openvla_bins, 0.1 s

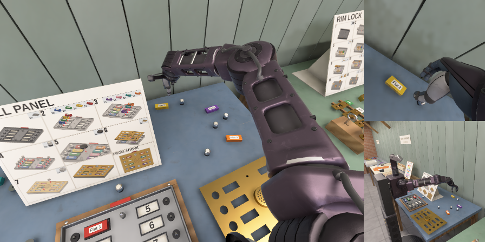R -60 -133 729, 0 65 76, -23 -74 64, 36, tips 13 15 104, 20 64 105, 5 64 105, -9 34 55, -18 33 50. Base. Camera 563, 0 -65 -76

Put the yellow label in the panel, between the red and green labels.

119 138 136 128 131 131 114 128 128 128 128 128 128 128 128 128 128 128 128 128 128 128 128 128 128
